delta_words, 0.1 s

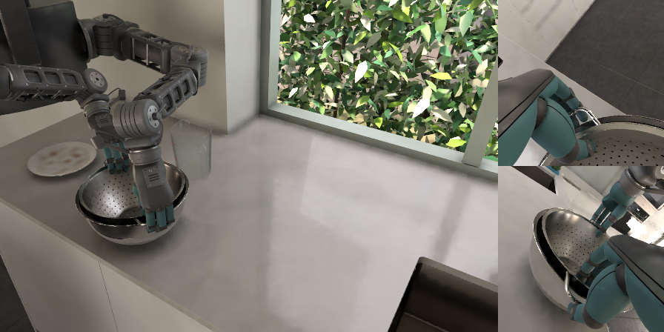R -331 591 899, 8 98 -20, 52 -21 -83, 23, tips 16 28 122, 23 67 125, 4 66 125, -13 69 121. L -213 588 681, -18 96 19, -50 -26 82, 25, tips 15 -24 124, 20 -65 124, 4 -62 123, -12 -61 121. Base. Camera 712, 0 55 84, 100 0 0

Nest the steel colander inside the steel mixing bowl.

R left 1 down 3 away 2 tipaway 1 tipleft 1 close 15t501529490i498477492m500487495r500492498 L right 0 close 18t502482496i500507498m500502500r500500500 B500500500
